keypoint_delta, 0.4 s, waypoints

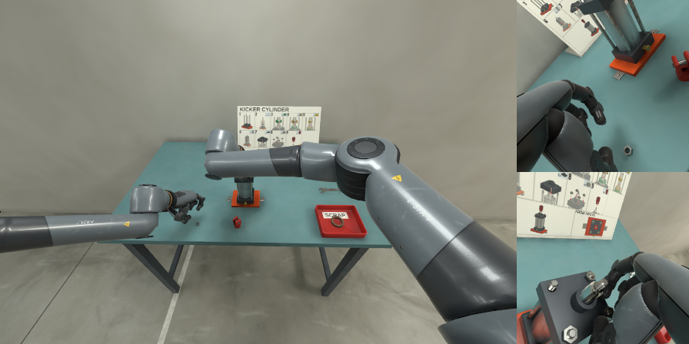R -30 479 508, 0 100 0, 81 0 59, 11, tips 17 27 107, 26 66 108, 6 43 74, -13 40 66. L -241 574 407, 0 100 0, -36 0 -93, 16, tips 17 -24 108, 26 -69 109, 6 -44 75, -13 -40 67. Base. Head 0 42. Camera 640, 0 67 74, 100 0 0

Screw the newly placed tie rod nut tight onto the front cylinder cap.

R492498493497500498504500503t500499500i500501501m500500499r500500500 L500501501t500500500i500500500m500500500r500500500 B500500500 E500500
